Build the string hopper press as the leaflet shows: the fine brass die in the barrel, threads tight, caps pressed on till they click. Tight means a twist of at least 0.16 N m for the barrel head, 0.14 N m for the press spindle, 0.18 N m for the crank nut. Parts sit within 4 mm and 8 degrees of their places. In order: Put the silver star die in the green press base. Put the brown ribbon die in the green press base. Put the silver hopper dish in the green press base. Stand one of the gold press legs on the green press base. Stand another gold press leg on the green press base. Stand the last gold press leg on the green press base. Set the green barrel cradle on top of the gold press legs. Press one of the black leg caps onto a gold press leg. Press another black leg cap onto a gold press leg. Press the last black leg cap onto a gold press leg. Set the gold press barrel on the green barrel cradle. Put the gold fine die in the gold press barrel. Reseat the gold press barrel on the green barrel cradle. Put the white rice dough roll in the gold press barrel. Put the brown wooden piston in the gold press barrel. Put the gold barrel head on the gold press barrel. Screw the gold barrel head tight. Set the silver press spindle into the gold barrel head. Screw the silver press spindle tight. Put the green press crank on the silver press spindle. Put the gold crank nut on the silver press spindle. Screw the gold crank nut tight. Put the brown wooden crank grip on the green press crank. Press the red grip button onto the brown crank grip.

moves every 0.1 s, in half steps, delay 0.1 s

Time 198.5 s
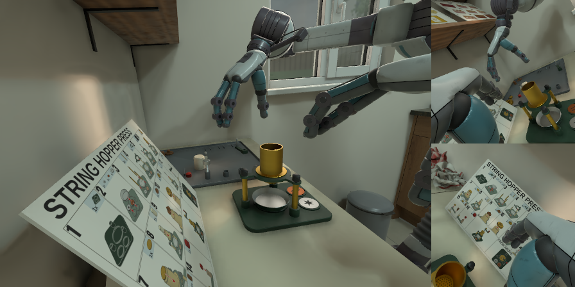C519 R518527375500600500417500445111t522493653i533623655m509625654e581467498 L549532311473590535554544428119t521514652i530370654m506370654e644442197

R528502478t499512500i500489500m500489500
R542522469t499511500i500490500m500489500
R548536463i500490500m500489500
R546540465t500508500i500495500m500489500
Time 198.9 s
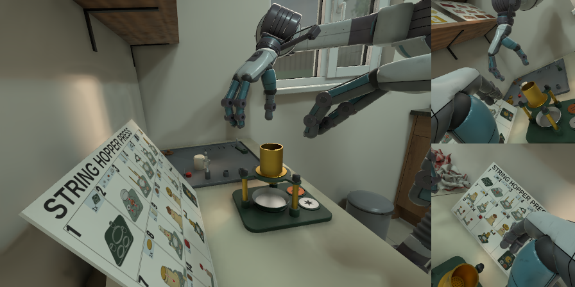C519 R526530370500600500416500445082t521507653i533609655m509611654e579467496 L549531311473590535554544428119t521514652i530370654m506370654e644442197

R539540469i500495500m500495500
R530538476t501500500i500499500m499500500
R518536487t500504500i500496500m500499500e491512487
R509528495t500501500i500499500m500499500e496508493
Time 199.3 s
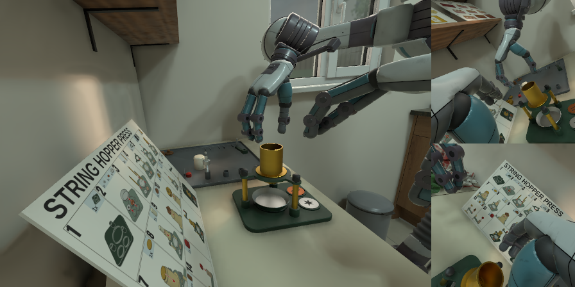C519 R532538365500600500416500445074t522511653i533605655m509607654e576472493 L549532311473590535554544428119t521514652i530370654m506370654e644442197

Rt500504500i500498500
R500504500t500510500i500495500m500495500
R500500500t500500501i500499500m500498500
Rt500498500i500501500
